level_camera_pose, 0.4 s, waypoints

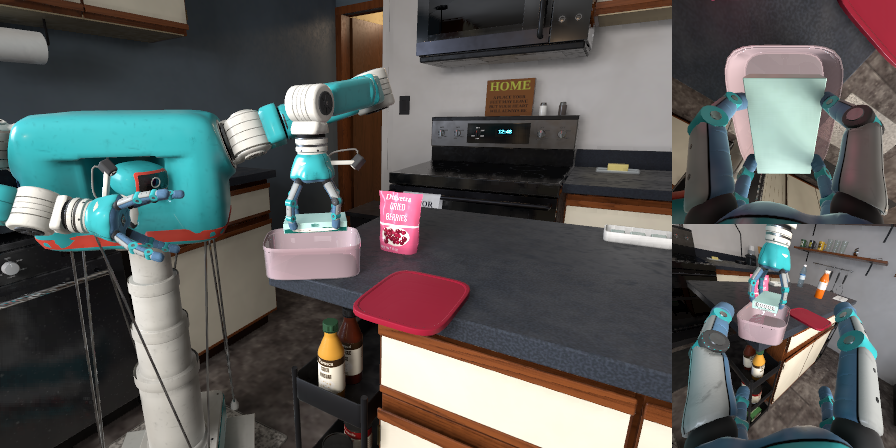R -299 182 674, 98 15 12, 2 54 -84, 126, tips 0 -73 123, 73 0 123, 0 73 123, -73 0 123. L -45 197 753, 1 100 1, 74 0 -68, 96, tips 0 55 124, 54 0 124, 0 -54 124, -54 0 123. Camera 299, -1 27 96, 100 2 0
R425545419598515512502554416126t500500500i500500500m500500500r500500500 L489549438501600501574500432096t500500500i500500500m500500500r500500500

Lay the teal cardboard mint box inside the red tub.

Rt500501500 L488551438500600501574500432081t500483500i474500498m500527498r527500498
